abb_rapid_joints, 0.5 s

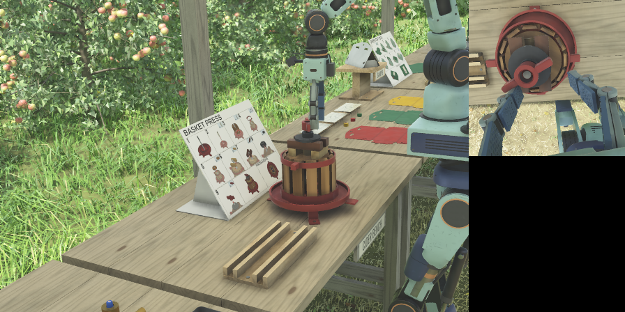R joints -56 10 -26 121 5 50 15, 353 200 1070, 1 0 -100, 20 -98 0, 82. Torso joints 424. Base. Camera -308 1741 1509, 50 -81 -31, -86 -51 -6
MoveAbsJ [-55.6,9.8,-25.6,121.3,5.1,49.7,15.3], vmax, fine, tool0;
g_MoveTo 82.5;
Set_torso [424.4];
Set_base [0.0,0.0,0.0];

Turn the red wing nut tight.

MoveAbsJ [-49.0,17.0,-25.5,112.3,9.2,52.3,7.2], vmax, fine, tool0;
g_MoveTo 83.9;
Set_base [0.0,0.1,0.0];
